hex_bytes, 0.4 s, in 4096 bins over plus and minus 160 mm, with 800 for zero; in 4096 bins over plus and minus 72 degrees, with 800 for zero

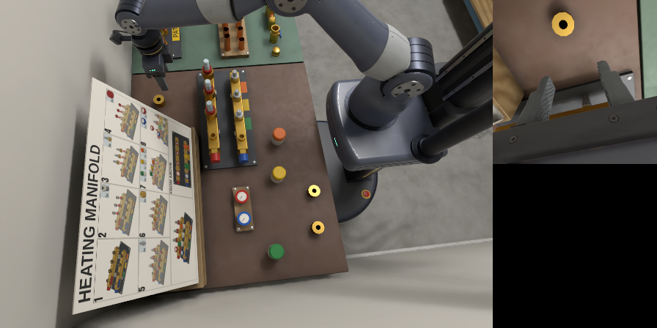R -222 674 489, 1 100 0, -11 0 99, 54. Base. Camera 801, 3 95 31, 100 -3 0

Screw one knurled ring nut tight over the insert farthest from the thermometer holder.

9F97C6B19800800800815800800800
